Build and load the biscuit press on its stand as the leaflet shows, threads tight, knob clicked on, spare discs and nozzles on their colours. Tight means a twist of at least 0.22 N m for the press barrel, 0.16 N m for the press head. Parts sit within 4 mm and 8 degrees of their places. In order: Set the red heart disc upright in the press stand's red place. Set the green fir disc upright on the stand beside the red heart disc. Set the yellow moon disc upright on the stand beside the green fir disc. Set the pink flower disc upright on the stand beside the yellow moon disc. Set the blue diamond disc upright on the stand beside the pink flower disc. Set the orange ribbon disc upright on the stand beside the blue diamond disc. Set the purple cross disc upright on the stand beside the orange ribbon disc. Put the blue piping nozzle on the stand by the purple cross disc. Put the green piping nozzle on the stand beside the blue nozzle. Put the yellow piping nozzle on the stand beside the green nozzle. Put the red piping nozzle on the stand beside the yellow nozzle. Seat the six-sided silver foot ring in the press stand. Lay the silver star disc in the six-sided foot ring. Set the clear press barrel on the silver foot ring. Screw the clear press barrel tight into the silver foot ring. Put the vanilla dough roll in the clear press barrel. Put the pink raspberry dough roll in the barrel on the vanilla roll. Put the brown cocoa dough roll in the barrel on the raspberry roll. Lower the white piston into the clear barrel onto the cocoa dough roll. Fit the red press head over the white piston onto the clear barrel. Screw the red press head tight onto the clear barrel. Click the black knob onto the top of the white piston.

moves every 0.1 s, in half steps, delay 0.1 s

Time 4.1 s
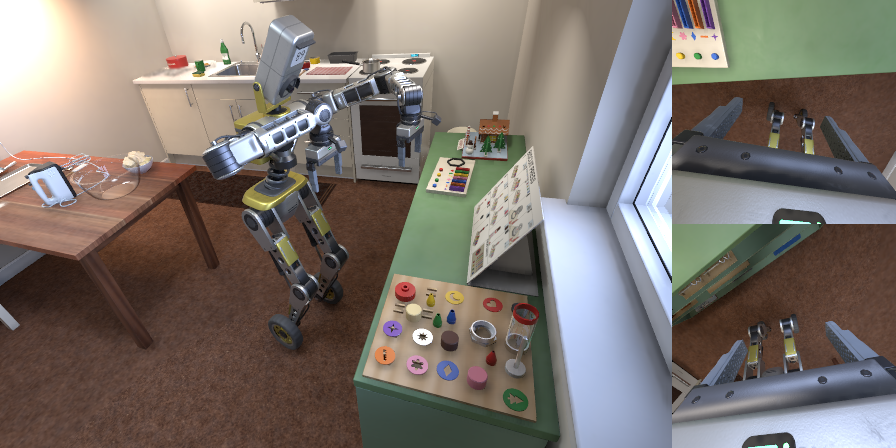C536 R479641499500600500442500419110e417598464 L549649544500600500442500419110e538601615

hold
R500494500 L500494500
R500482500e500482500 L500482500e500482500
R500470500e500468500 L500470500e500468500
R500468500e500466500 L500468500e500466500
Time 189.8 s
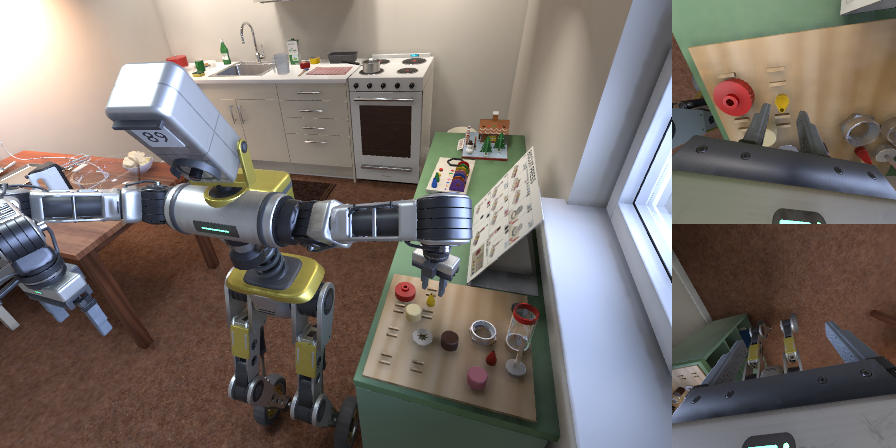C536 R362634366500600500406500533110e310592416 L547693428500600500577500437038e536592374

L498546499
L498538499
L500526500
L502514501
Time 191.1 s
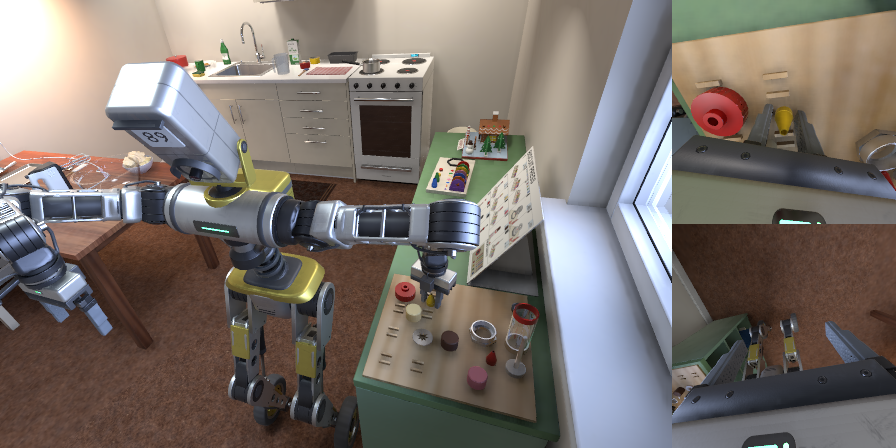C536 R362634366500600500406500533110e310592416 L547705428500600500577500437032e541599378

hold
L500500500500500500497
hold
L500500500500500500497
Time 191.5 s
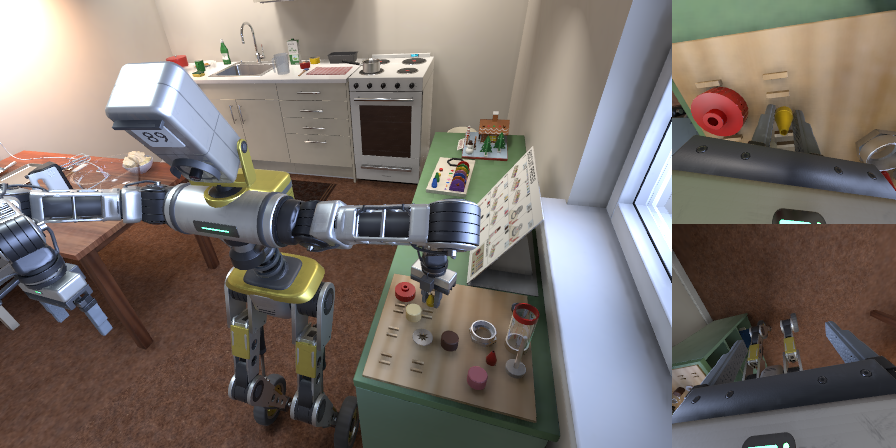C536 R362634366500600500406500533110e310592416 L547705428500600500577500437026e541599378

hold
L500500500500500500497
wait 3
L500492500
L501482502
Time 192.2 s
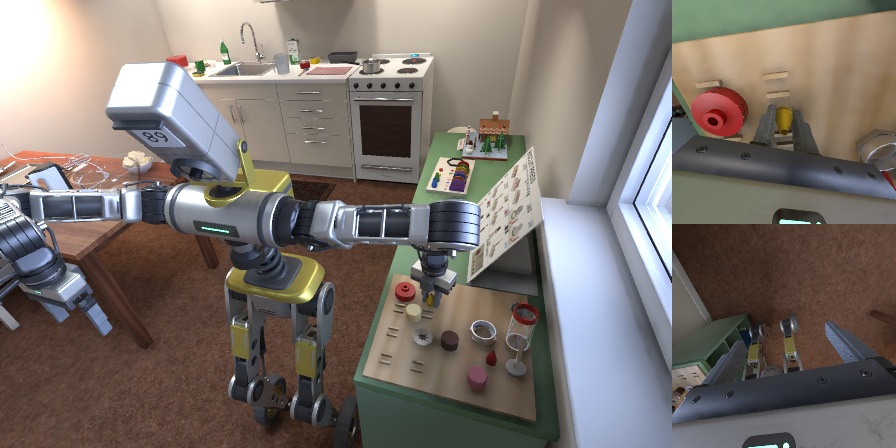C536 R362634366500600500406500533110e310592416 L547705428500600500577500437023e541599378

L510462509500502500500
L520444516500504500500
L535434523500506500500
L542436529500506500500
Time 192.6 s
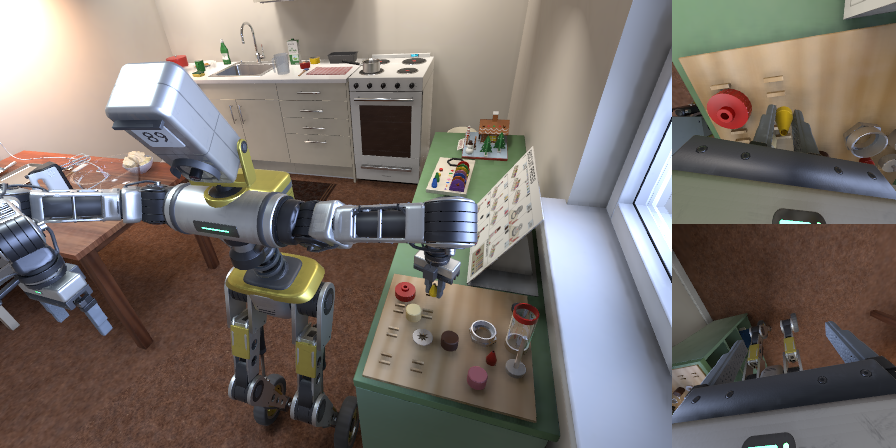C536 R362634366500600500406500533110e310592416 L550696430500600500576500435023e539596376

L534450527500506500500
L522468517
L510484507
hold
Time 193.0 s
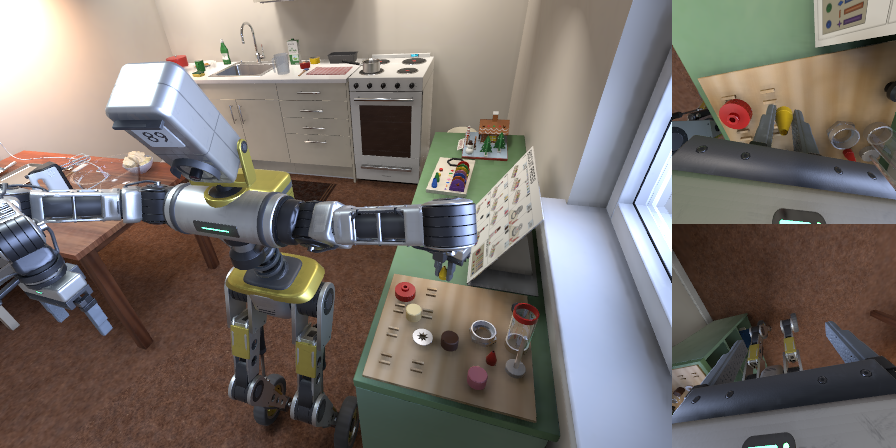C536 R362634366500600500406500533110e310592416 L556686435500600500574500433023e538595375

hold
hold
B498500500
B492500500
B484500500
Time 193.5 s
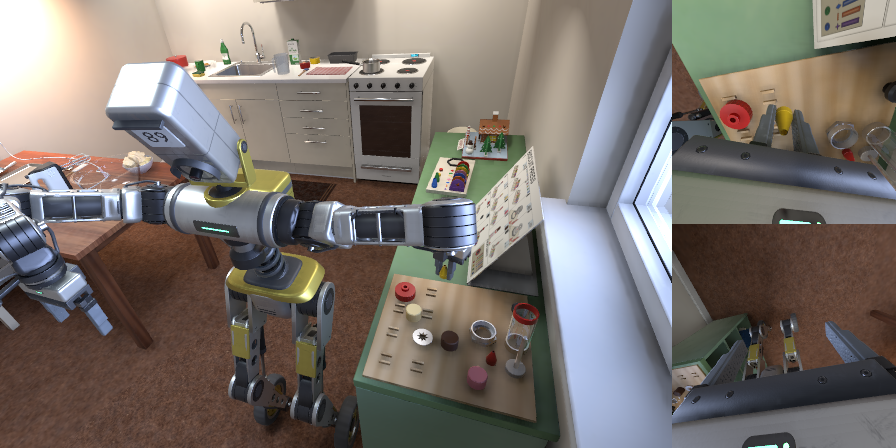C536 R362634367500600500406500533110e310592416 L557686435500600500574500433023e538595375

L501500502 B476500500
B469500500
B461500499
B454500499
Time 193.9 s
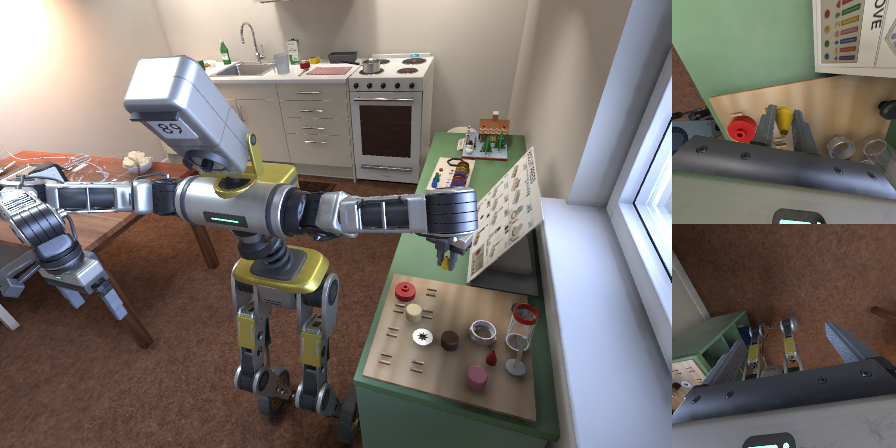C536 R365634377500600500406500533110e313592425 L560686446500600500574500433023e541595384

B448500499
B443500500
B438500500
B435500499
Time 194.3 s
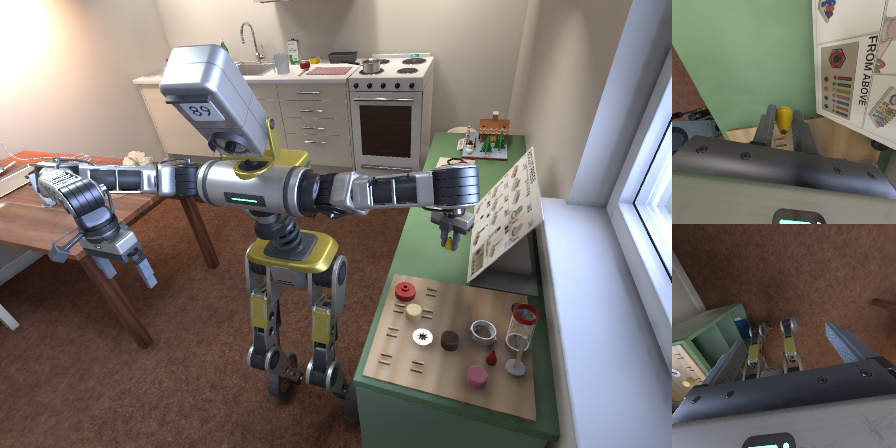C536 R372634396500600500406500533110e320592446 L567686464500600500574500432023e548595404

B432500499
B430500499
B429500500
B429500499
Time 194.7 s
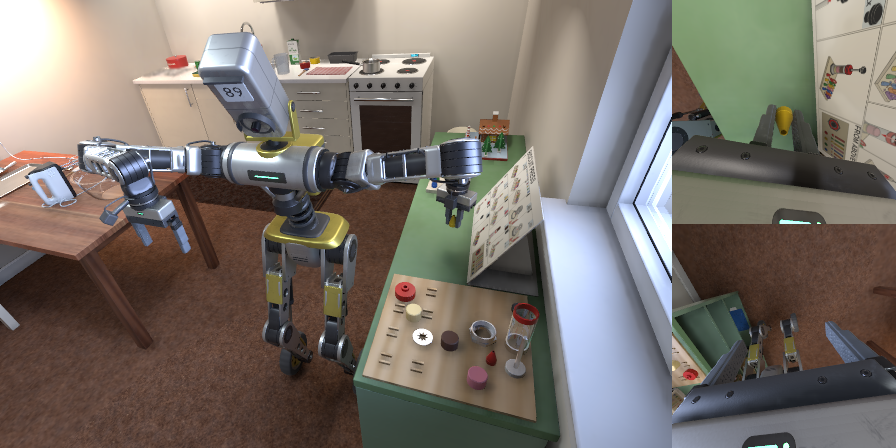C536 R383634428500600500406500534110e330592474 L578686495500600500574500432023e558595432

B429500499
B431500499
B434500500
B438500500
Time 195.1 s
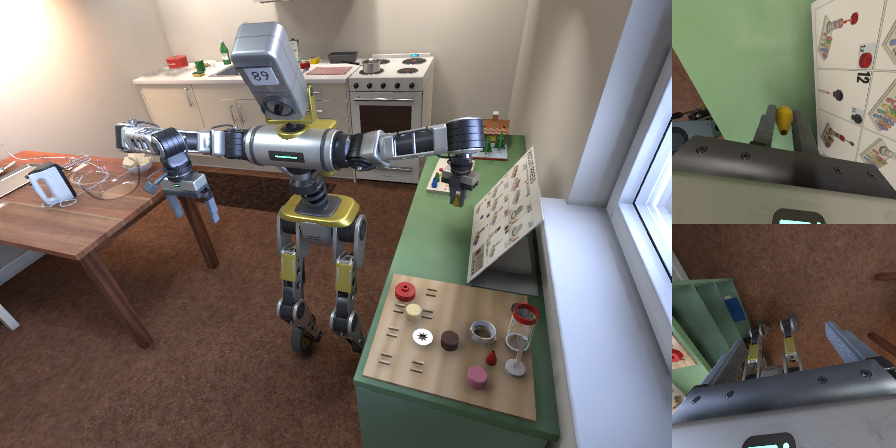C536 R393634457500600500406500534110e340592503 L588686524500600500573500432023e568595460

B443500499
L500500500 B448500499
B454500500
B461500500
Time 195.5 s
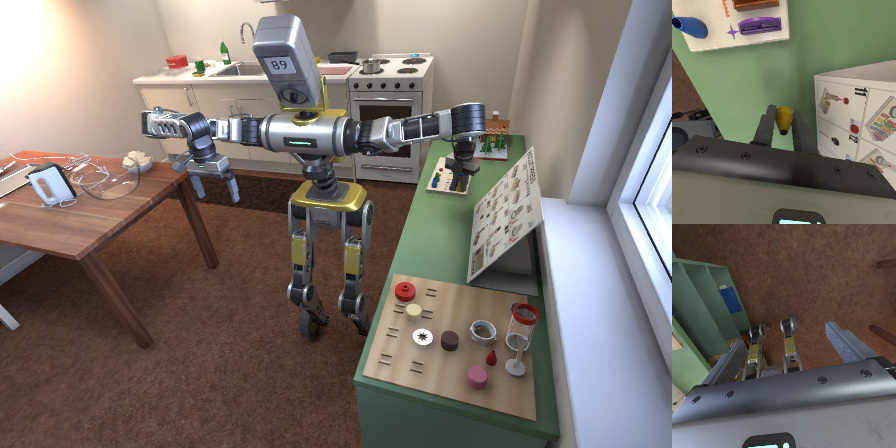C536 R401634480500600500406500534110e349592527 L596686546500600500573500432023e576595484

B468500499
B475500499
B483500500
B492500500
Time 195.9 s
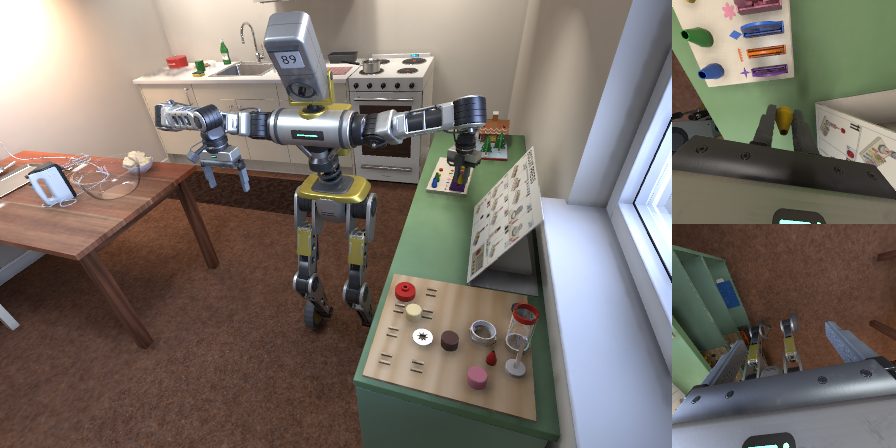C536 R405634492500600500406500534110e354592541 L601686558500600500573500432023e581595498

hold
hold
hold
hold
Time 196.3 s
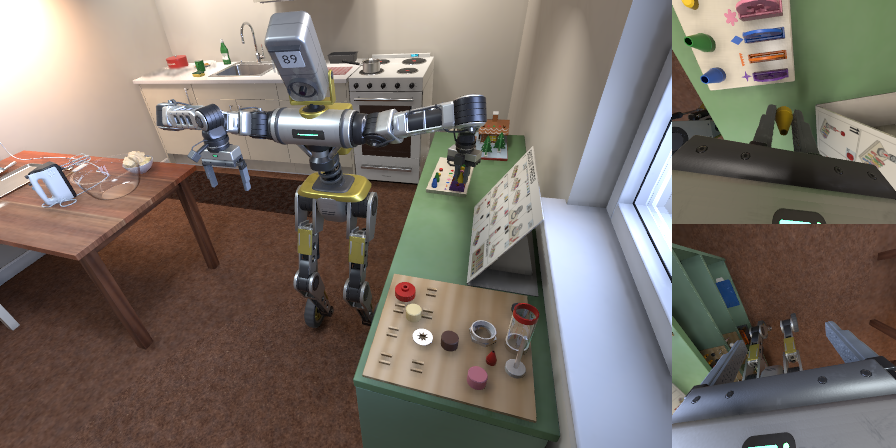C536 R405634493500600500406500534110e354592542 L601686559500600500573500432023e582595499

hold
hold
L496496513
L491492531500502500500
L485486558500504500500
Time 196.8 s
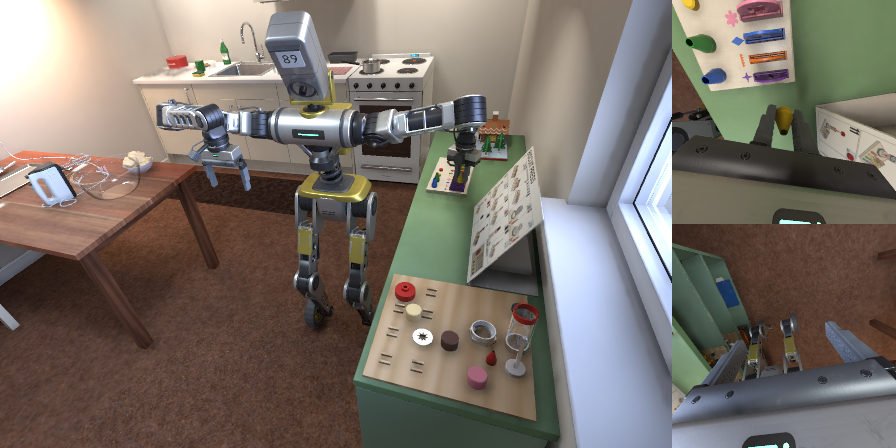C536 R405634493500600500406500534110e354592542 L601685560500600500573500432023e582596500

L479482579500506500500
L475478593500506500500
L473476600500506500500
L474476603500508500500
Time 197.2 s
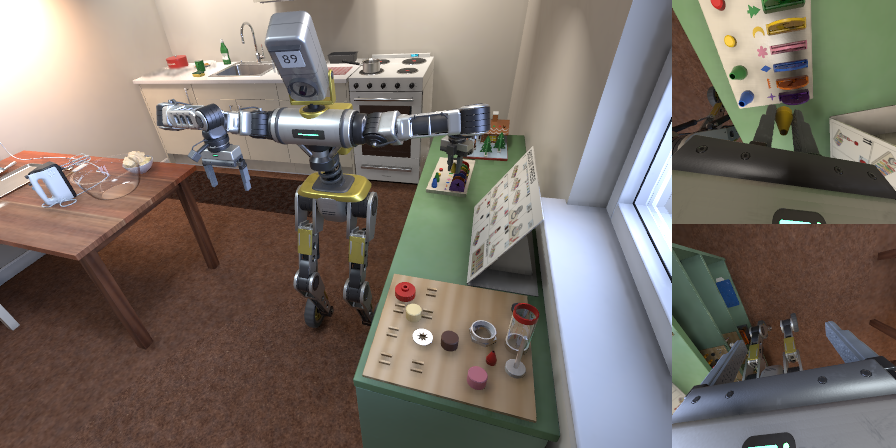C536 R405634493500600500406500534110e354592542 L596682576500600500571500429023e589606507

L475478599500508500500
L476486591500506500500e516576590
L477500579501504498500e507554583
L486530556501502498500e500542556
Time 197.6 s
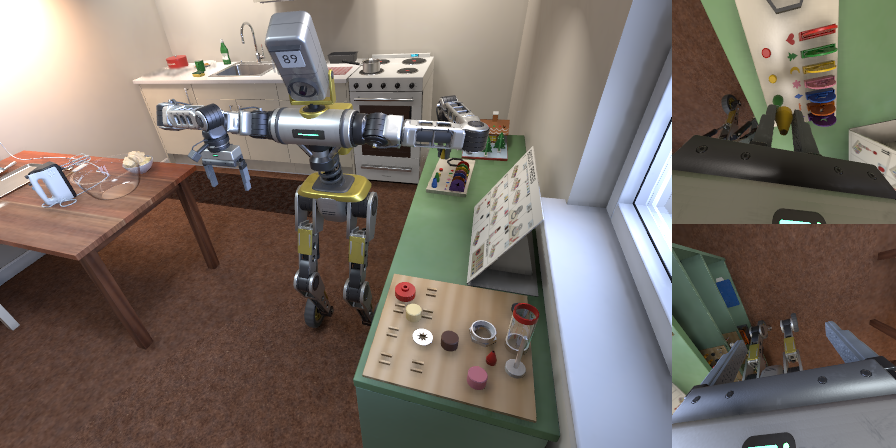C536 R405634493500600500406500534110e354592542 L591677597499600500567500425023e594626525

L491560531500502500500
L497570512
L499562502
L500540500
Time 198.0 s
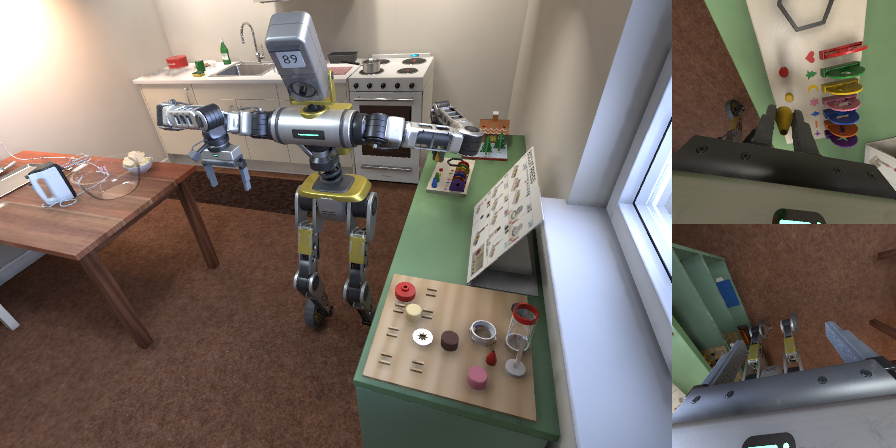C536 R405634493500600500406500534110e354592542 L589687605500600499565499424023e594633534

L500520500
L500508500
hold
hold
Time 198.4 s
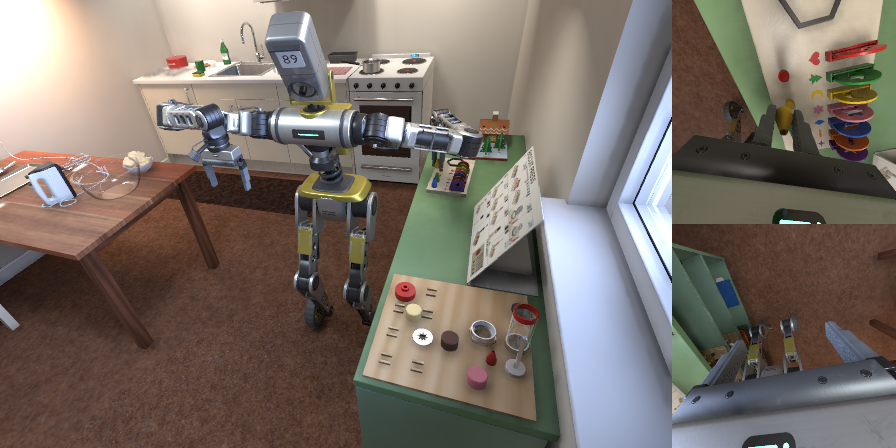C536 R405634493500600500406500534110e354592542 L589693605500600500566500424023e594635533

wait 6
L499500498
hold
hold
hold
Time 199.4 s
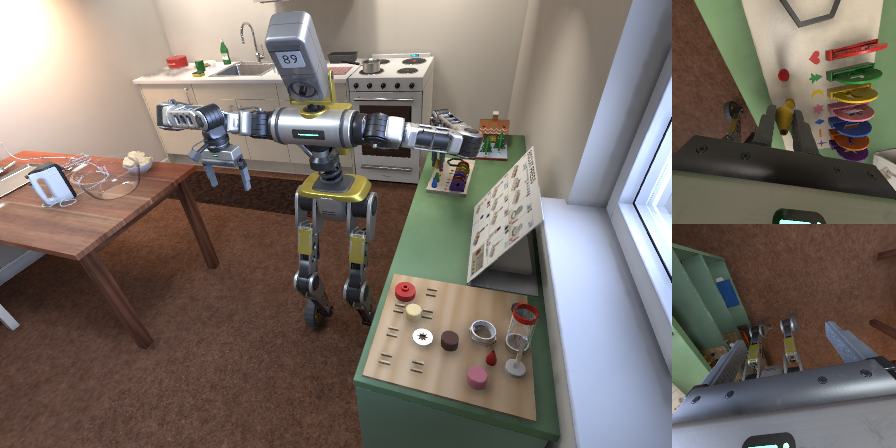C536 R405634493500600500406500534110e354592542 L589693605500600500566500424023e594634533

L503506497
L506512493
L509518492
L509524492e502490494
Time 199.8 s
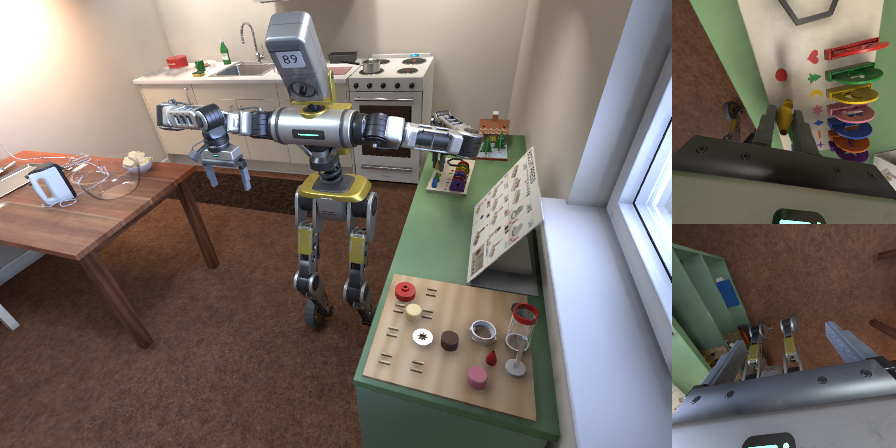C536 R405634493500600500406500534110e354592542 L590695604500600500565500424023e594634532

L506526493e501492496
L503522497502500501500e499504498
L500522500e498508499
L500518500
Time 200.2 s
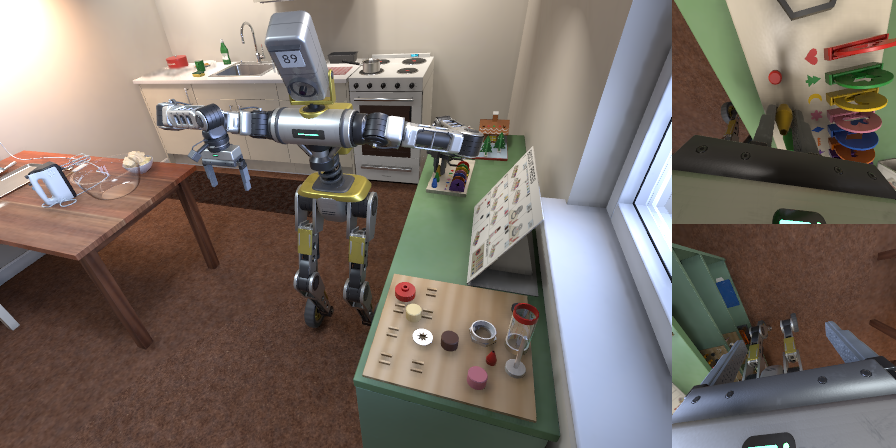C536 R405634493500600500406500534110e354592542 L591700603500600500566500425023e594634532

L500514500
L500508500
L500504500
hold
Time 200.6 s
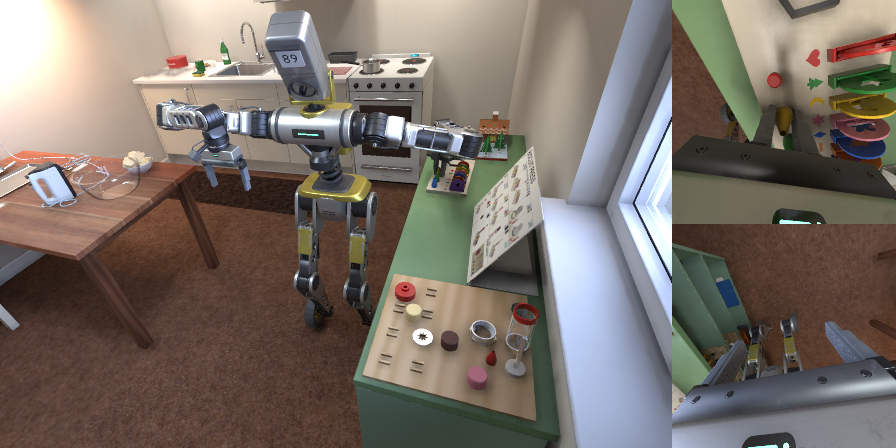C536 R405634493500600500406500534110e354592542 L591703603500600501566500424023e594635532

hold
L498500499500500500511
hold
hold
hold
